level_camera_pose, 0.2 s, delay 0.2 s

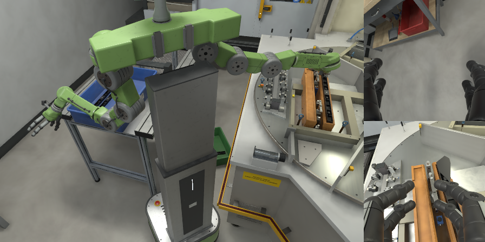R 760 788 1263, 28 60 75, 90 11 -42, 30, tips 18 -23 147, 18 23 147, -18 23 146, -18 -23 146. L -789 917 958, -66 71 -25, 27 54 80, 126, tips 18 74 147, 18 -74 147, -18 -74 147, -18 74 147. Camera 1918, -3 68 73, 100 4 0
R690697566528560575590511458030t500500500i500500500m500500500r500500500 L303729489434571475527554580126t500500500i500500500m500500500r500500500

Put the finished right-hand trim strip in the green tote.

R698698549540559570586503449030
